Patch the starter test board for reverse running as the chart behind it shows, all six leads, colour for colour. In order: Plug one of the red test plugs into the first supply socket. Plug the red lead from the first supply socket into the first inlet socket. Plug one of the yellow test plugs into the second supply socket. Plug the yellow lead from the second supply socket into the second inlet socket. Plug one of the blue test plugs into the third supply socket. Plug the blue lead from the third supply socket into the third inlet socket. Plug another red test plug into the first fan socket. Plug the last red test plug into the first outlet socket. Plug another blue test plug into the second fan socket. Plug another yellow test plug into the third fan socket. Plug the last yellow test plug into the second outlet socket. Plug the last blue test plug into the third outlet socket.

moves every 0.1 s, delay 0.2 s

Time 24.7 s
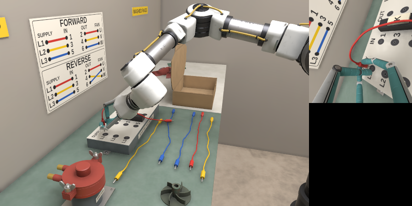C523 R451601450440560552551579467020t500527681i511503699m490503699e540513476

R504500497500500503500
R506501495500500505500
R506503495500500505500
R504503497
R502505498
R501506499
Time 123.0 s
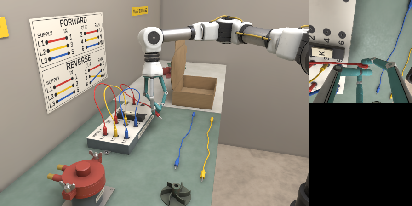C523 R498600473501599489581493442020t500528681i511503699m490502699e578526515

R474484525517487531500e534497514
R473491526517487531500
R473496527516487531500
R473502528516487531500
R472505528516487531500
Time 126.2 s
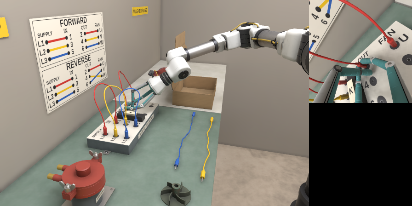C523 R468607499419559499559581505020t500528681i510500698m490499699e606533525

Ri509505500m491505500
Ri507504498m493504498
Ri507504498m493504498
Ri507505500m493506500
Ri503505502m497506502
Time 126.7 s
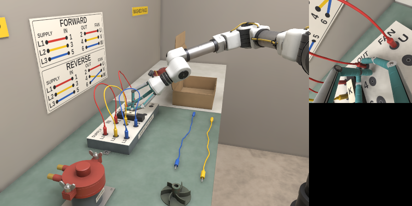C523 R468608499419559499559581505026t500528681i515503698m485502698e606533525

Ri500505503m500505503
hold
Ri497501501m503501501
hold
hold
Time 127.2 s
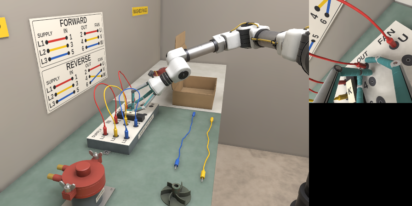C523 R468608499419559499559581505033t500528681i518510699m482509700e606533525

hold
hold
hold
R501499497
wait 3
R500497498
R498486498499501499500e499493500
R494475498498501499500e496490499
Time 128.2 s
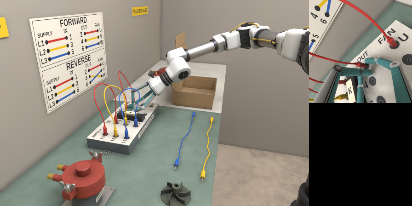C523 R468608499419559499559581505032t500528681i517510700m483510700e606533525

R487471498497502499500e491488498
R483476498498502499500
R485487498
R491497498499501499500
R497503498
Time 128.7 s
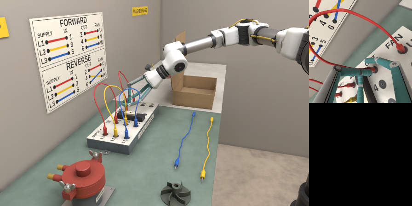C523 R464600499420560499560580502032t500528681i517510700m483510700e604529525

R499505499
R500507499t500499500
R500507499
R502509499t500498502
R502511499t500498502
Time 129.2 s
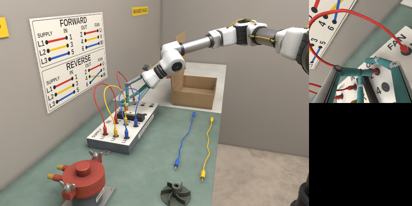C523 R462600499420560499560580501032t500528680i517510700m483510700e601529524

R503513499t500499503
R503515499t500501502
R502515499t500505502
Rt500507500
Rt500508499
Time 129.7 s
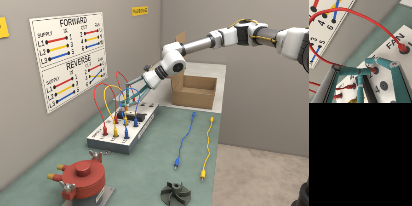C523 R463601498420560499560580501029t500524683i517510700m483510700e602530524

hold
Rt500504499
R500512499
R501510499
R503500499
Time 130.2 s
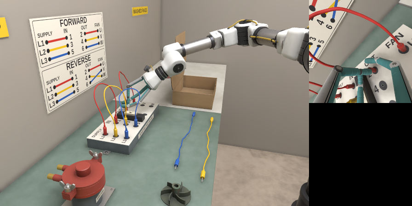C523 R463602498420560499560580501031t500527684i517510700m483510700e601530524

R509490500
R526480500501499500500
R544473501502498498500e546492508
R555474502507493492500e549489507
R556483503512488484500
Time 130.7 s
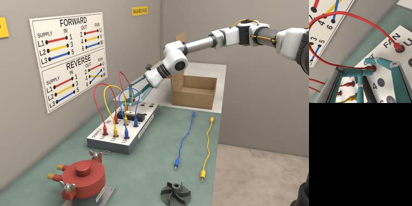C523 R467599499421561499561579501034t500531683i517510700m483510700e605530525

R550491503516483478500
R546496503518480475500
R543498503519479473500
R542500503519479472500
R542501503520479472500
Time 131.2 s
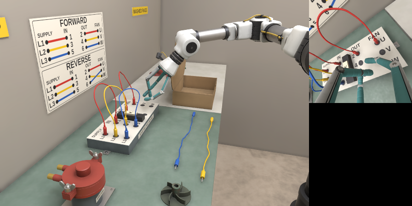C523 R490595501438579499576560527034t500531683i517510700m483510700e619525526

R543503504520479473500
R544506504520480473500
R545510504520480473500
R546514504520480472500
R548517504520480472500
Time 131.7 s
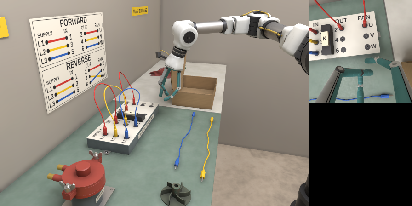C523 R511598504475596511576512564034t500531683i517510700m483510700e613520526

R549520504520480473500
R551523503520480473500
R551525503520481473500e476493495
R548525503519482475500e475493494
R540520502515485479500
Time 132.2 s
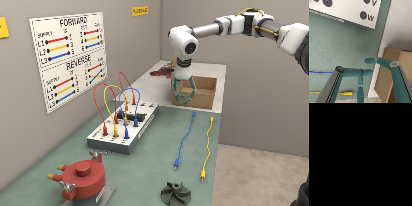C523 R531606507503594533554471579034t500531683i517510700m483510700e606519524

R531515502512488484500
R519509501507493490500
hold
R504500499
hold
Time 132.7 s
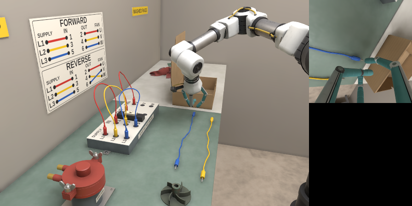C523 R546613509518584551529446579034t500531683i517510700m483510700e598517522

hold
R500500498
R499505496500499500500
R499512494
R498518493500498500500
R499522493500498500500
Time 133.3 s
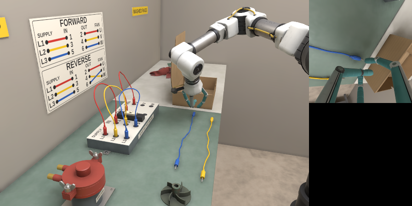C523 R546614508518584551528445579034t500531683i517510700m483510700e597517522

R499521495
R500517497
R501510498
hold
hold
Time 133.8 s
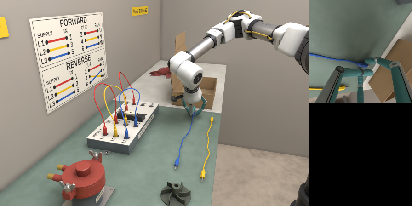C523 R546622507517584552526445580034t500531683i517510700m483510700e593520521

hold
R500499499
hold
Rt500499498i488493497m512493497
Rt500498498
Rt500497499i489494498m512493497
Ri489494498m512493497
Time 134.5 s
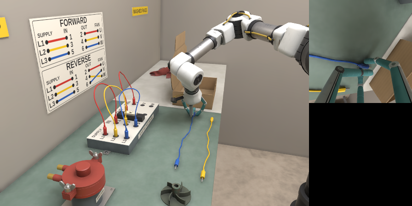C523 R546623507517584552526445580026t500530681i512507698m488507699e593521521

hold
Ri489495497m512495496
hold
hold
Ri488495496
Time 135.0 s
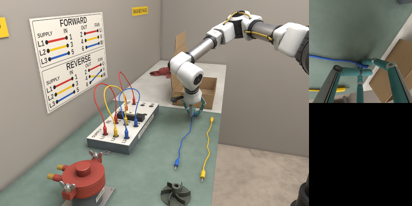C523 R546623507517584552526445580021t500528681i510505699m489505699e593521521

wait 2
R501490499
R500478499499501501500
R495462499498505505500
R489453500496510510500
R481456501493516517500e530489506
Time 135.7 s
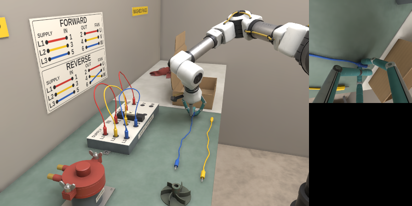C523 R546621507517584552526446580020t500528681i510502699m489503699e594520521

R476465502490520521500e532494507
R472472502489523525500e532499507
R470475502488525526500
R470476501488525527500
R471477501488525527500
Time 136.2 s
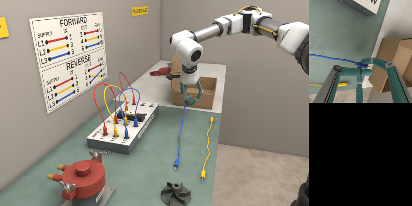C523 R536605507505592539558466574020t500528681i510502699m489503699e607516524

R471479502488525527500
R471480502488525526500
R471483503488525526500
R471485503488525527500
R471489505489525527500
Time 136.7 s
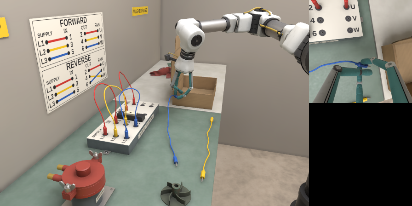C523 R523597507483595526585501553020t500528681i510502699m489503699e616519526

R471491505489525527500
R471495506488525527500
R470497507488525527500
R471500508488524527500
R470502508488524527500e503506500
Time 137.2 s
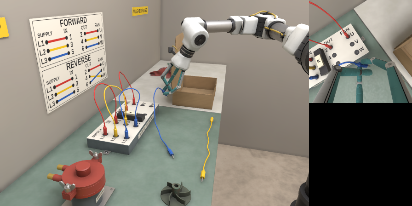C523 R508593510454586523589544513020t500528681i510501699m489503699e624523526

R470503508488525527500e498504500
R469504507488525527500
R470508507489523525500
R472514507491520522500
R478519506494513515500
